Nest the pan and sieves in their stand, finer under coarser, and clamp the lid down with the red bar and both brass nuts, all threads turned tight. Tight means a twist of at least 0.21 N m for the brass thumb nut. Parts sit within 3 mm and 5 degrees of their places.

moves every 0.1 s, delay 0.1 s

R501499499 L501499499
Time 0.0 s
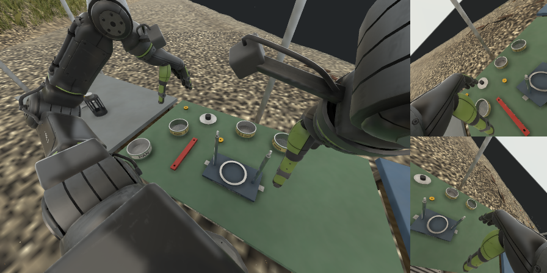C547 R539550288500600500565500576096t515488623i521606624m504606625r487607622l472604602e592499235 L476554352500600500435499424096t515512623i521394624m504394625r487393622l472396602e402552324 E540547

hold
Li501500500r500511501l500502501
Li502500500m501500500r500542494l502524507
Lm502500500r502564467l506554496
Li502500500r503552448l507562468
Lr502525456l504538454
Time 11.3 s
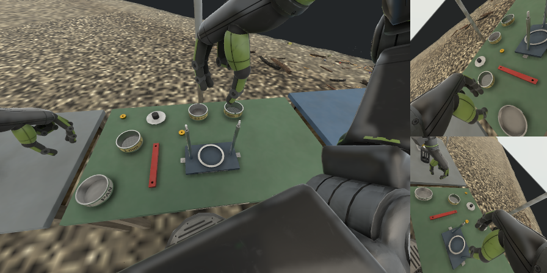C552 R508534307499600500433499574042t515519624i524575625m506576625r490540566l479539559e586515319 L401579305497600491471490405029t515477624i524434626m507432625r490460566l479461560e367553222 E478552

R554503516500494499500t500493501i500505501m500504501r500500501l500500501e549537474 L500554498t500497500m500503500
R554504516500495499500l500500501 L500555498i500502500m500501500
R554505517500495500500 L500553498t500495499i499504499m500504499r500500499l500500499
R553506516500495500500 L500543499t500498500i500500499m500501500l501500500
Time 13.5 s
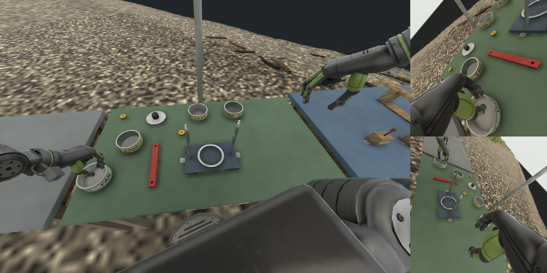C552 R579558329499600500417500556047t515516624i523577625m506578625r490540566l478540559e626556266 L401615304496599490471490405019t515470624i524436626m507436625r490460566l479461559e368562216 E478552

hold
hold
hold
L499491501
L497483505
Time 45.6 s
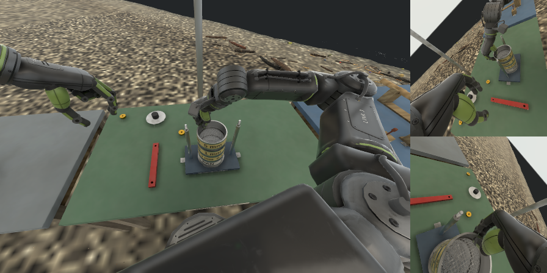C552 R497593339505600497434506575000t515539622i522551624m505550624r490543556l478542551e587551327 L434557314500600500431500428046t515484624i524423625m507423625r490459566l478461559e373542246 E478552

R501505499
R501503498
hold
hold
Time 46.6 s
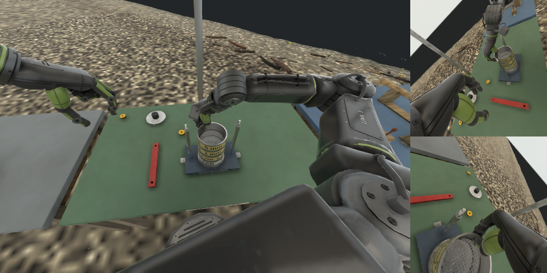C552 R497595339505600497434506575000t516537623i523551624m508550624r490543556l478542551e588552326 L434557314500600500431500428046t515484624i524423625m507423625r490459566l478461559e373542246 E478552

R500488499t499495500i500509500m500509500r500499502l500499501
R500477499t500494501i500509501m499510501r500498504l500498504
R500465499t500497501i500507501m500508501r500499503l500499503e498482501
R501457499r500499506l501499505e496477501
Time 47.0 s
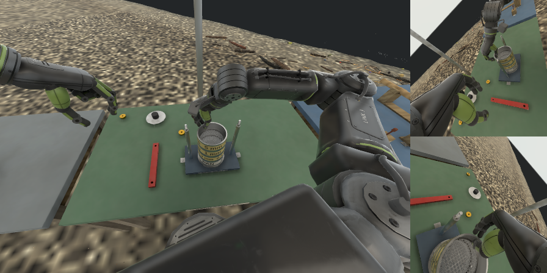C552 R497590339505600497434506575012t515532623i523559625m506558624r490542558l478541553e587550327 L434557314500600500431500428046t515484624i524423625m507423625r490459566l478461559e373542246 E478552

R501450500i501501500m501501501l501499504
R500449500r500499505l501499504
R500458499r500500502
R500470499r500500502
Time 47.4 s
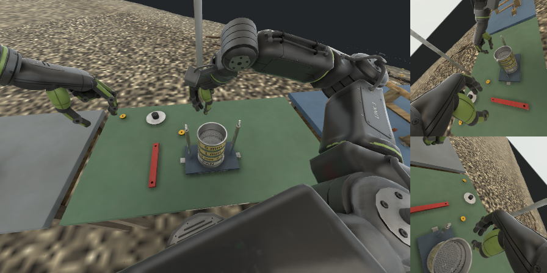C552 R497570339505600497434506575016t515531624i524562625m506562625r490541564l479539558e585541327 L434557314500600500431500428046t515484624i524423625m507423625r490459566l478461559e373542246 E478552

R500483499r500500501l500500501
hold
hold
hold
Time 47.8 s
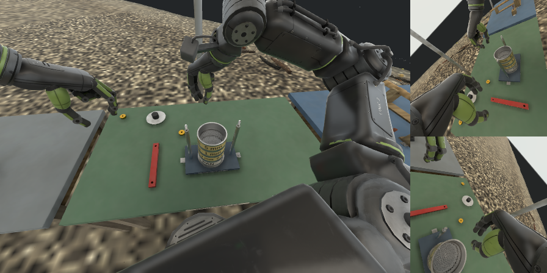C552 R497562339505600497434506575016t515531624i524562625m507562626r490540566l478539560e583537328 L434557314500600500431500428046t515484624i524423625m507423625r490459566l478461559e373542246 E478552

hold
B500500499
B500501491
B500503477
B501504461
B502506448
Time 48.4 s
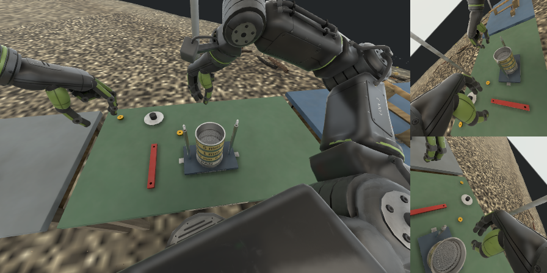C552 R497562339505600497434506575016t515531624i524562625m507562626r490540566l478539560e583537328 L434557314500600500431500428046t515484624i524423625m507423625r490459566l478461559e373542246 E478552

B502507438
B501508431
B501508430
B502508434
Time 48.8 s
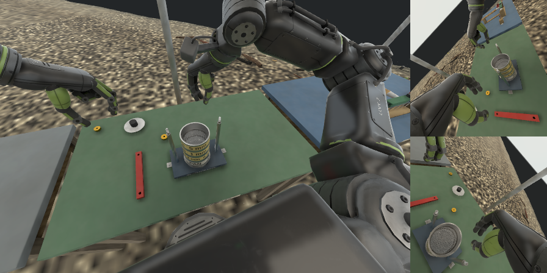C552 R497562339505600497434506575016t515531624i524562625m507562626r490540566l478539560e584537327 L434557314500600500431500428046t515484624i524423625m507423625r490459566l478461559e373542246 E478552

B502507441
B501505452
B501503466
L501499499 B500502482
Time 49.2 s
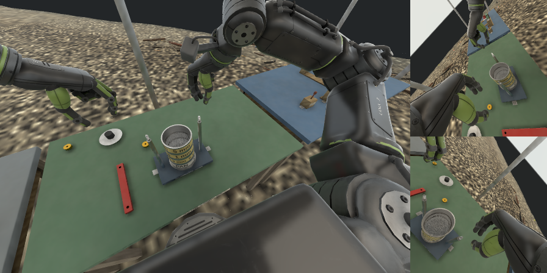C552 R497562339505600497434506575016t515531624i524562625m507562626r490540566l478539560e584537328 L434557314500600500431500428046t515484624i524423625m507423625r490459566l478461559e373542246 E478552

hold
hold
hold
hold
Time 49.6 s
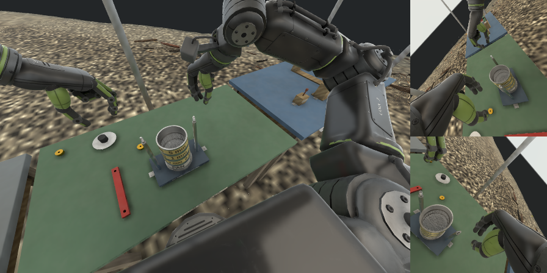C552 R497562339505600497434506575016t515531624i524562625m507562626r490540566l478539560e584537328 L434557314500600500431500428046t515484624i524423625m507423625r490459566l478461559e373542246 E478552

R501497500t500498501i500502500m500502500 L500498500500499500500t500501500i499498500m500499500
R502487500500497500500t500486501i500514500m500514500 L499492500500496500500t500503500i499496500m500497500
R506476501501493501500t500485500i500515500m500515500 L495486502500491500500
R519469506501488501500 L480485511500487500500i500498500
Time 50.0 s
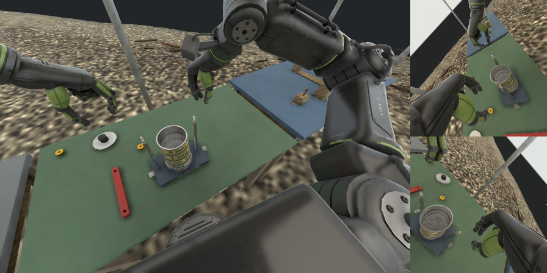C552 R498560339505600497432506573023t515528625i524566625m507566626r490540566l478539560e584537327 L434556314500600500432500426048t515485624i524422625m507422625r490459566l478461559e373542246 E478552

R533467511500484501500 L466490521500484500500
R543472515500483502500 L460505526500484500500
R547480518501482502500 L459519527501484500500
R549492518501482501500 L460529525501485500500
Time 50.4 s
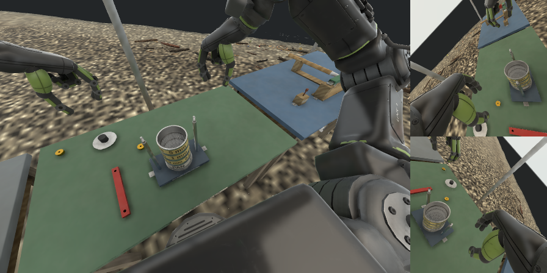C552 R510548344503600498418504558046t515516624i524577625m507577626r490540566l478539560e593537322 L421554322500600499450500413052t515487624i523420625m507420625r490459566l478461559e373540246 E478552

R549503518500482501500 L462533523500486501500
R547514517500482501500 L464536523500486501500e499511499
R540522514500482501500e521512480 L467536522501486500500e499510500
R526525508500485501500 L466538521501486500500
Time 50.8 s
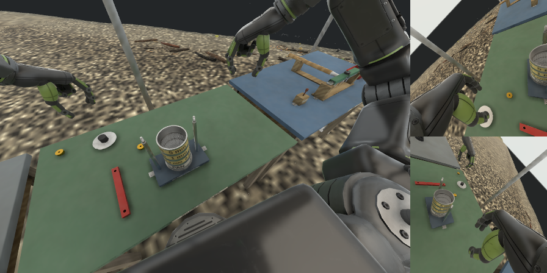C552 R530548352501600499406501534047t515516624i524578625m507577626r490540566l478539560e604543313 L405567333500600499470499405052t515487624i523420625m507420625r490459566l478461559e372546245 E478552

R510521503501490501500 L467539520501486500500
R501513500501494500500 L468541520501487500500
L470541519501488501500
R500499499500500500500 L471543518500488501500
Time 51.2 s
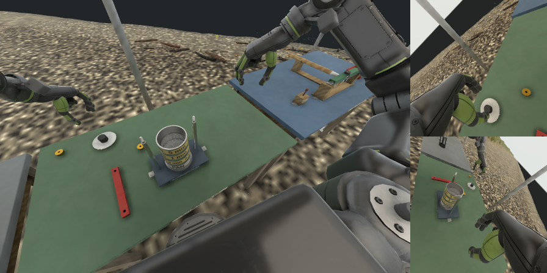C552 R537557354500600500402500518047t515516624i524578625m507577626r490540566l478539560e608546309 L391585342501600500490500401052t515487624i523420625m507420625r490459566l478461559e372552246 E478552

L474545517500489500500
L479547514501491500500e506515510
L483548511501492500500
L490540506
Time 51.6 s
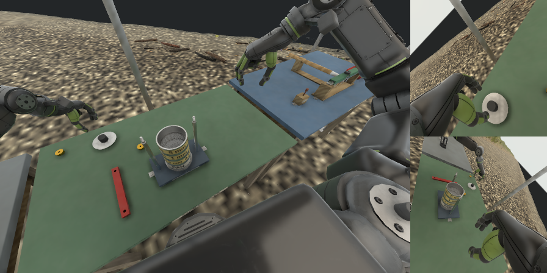C552 R537557354500600500402500518047t515516624i524578625m507577626r490540566l478539560e609546309 L379605350500600499506499400052t515487624i523420625m507420625r490459566l478461559e375559250 E478552

L497531502
L500515499
L500504498
hold
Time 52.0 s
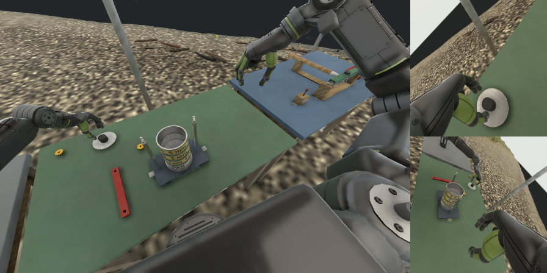C552 R537558354500600500402500518047t515516624i524578625m507577626r490540566l478539560e609546308 L377619352500600500510500400052t515487624i523420625m507420625r490459566l478461559e377565252 E478552

hold
hold
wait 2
L500509499t500497500i500501500m500501500
L500520498t500492499i500503500m500503500r500500499l500500499
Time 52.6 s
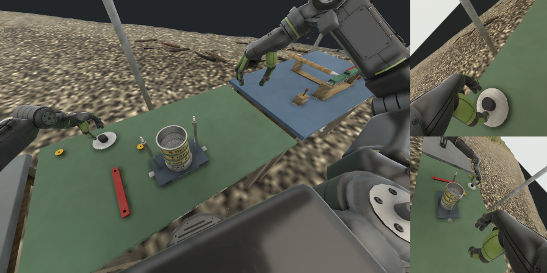C552 R537558354500600500402500518047t515516624i524578625m507577626r490540566l478539560e609546309 L377619352500600500510500400052t515487624i523420625m507420625r490459566l478461559e377565252 E478552

L500525498t500497500i500501500m500501500r500501500l501500500
L500521499t500493500i500504500m500503500r500500499l501500499
L500514499t500497500i500505500m500505500r500500501l500500501
L500506499t500496500
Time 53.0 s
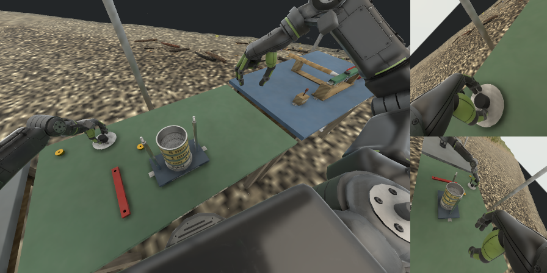C552 R537558354500600500402500518047t515516624i524578625m507577626r490540566l478539560e609546309 L377629351501600500510500400043t515480624i523423625m507422625r490460565l479461559e378569252 E478552

Lt500497500i500505500m500504500
L499499499t500497500i500505500m500504500
Lt500497500i500505500m500504500
Lt500501500i500505500m500504500
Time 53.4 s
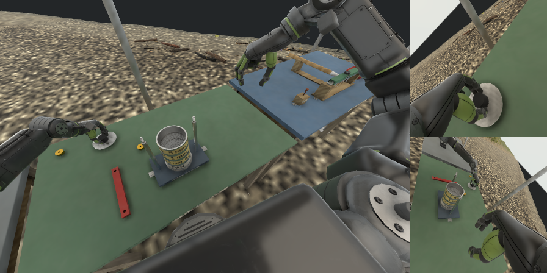C552 R537558354500600500402500518047t515516624i524578625m507577626r490540566l478539560e609546309 L377630351500600500510500400033t515477624i523429625m507428625r490459566l478461560e378570252 E478552

L500499499i501500500m500504500
Lt500497500i500501500m500501500
Lt501490498i500503499m500501499r500500498l501500498
Lt501485497i499506499m500503499r500500497
Lt501490498i499504499l501500497
L500497499t500490498i499506499m500505499r500500497
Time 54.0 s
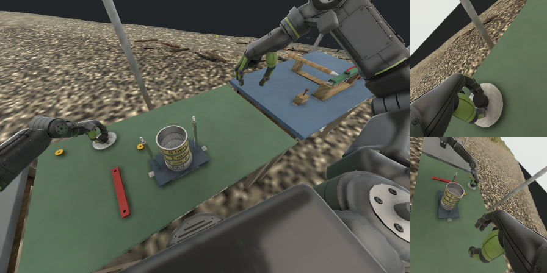C552 R537558354500600500402500518047t515516624i524578625m507577626r490540566l478539560e609546309 L377630351500600500510500400030t515475624i524431625m507430625r490459565l479461558e378570252 E478552

L500486499r500500497l501500498
L502472499l501500498
L511458496t501489497m499505498r500500497l500500498
R500499498 L521452493t501488497i499507498m499506498l500500498e493480495
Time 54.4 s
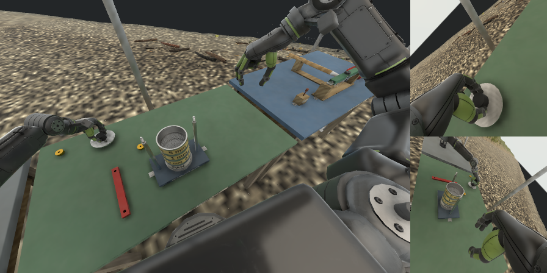C552 R537558354500600500402500518047t515516624i524578625m507577626r490540566l478539560e609546308 L377624351500600500510500400030t515475624i524431626m507430625r490460562l479461556e377568251 E478552

L530452491500501500500t501486497r500499497l500500498e493477494
L536457489m500506498r500499497l500499498e495481496
L541461488500501500500l500499498
L543463488500502500500r500499498
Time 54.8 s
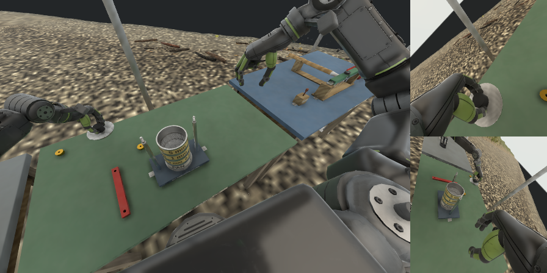C552 R537558354500600500402500518047t515516624i524578625m507577626r490540566l478539560e609546309 L389605348500600500509500400029t515475624i524431625m506431625r490459558l479460553e374559249 E478552

L545466487
L546468486l500499499
L546469486500502499500r499499499
L546470486
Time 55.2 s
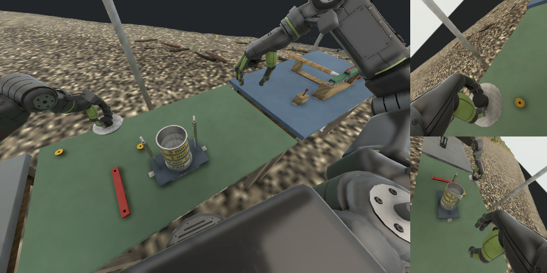C552 R537557354500600500402500518047t515516624i524578625m507577626r490540566l478539560e608546309 L408591342500600500507500400029t515475624i524431625m506431625r490458557l478459552e375554250 E478552

L548471486499502500500e508484517
L548471486499502500500e512481521
L548472486500502500500e514482522
L549474485500502500500e515483522
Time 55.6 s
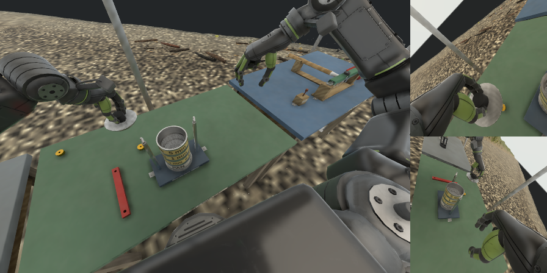C552 R537558354500600500402500518047t515516624i524578625m507577626r490540566l478539560e609546308 L428579337500600500504500400029t515475624i524431625m506431625r490458556l478459551e378548257 E478552

L549475485500503499500
L549476485500504499500
L550483484500505500500
L551492484500506500500
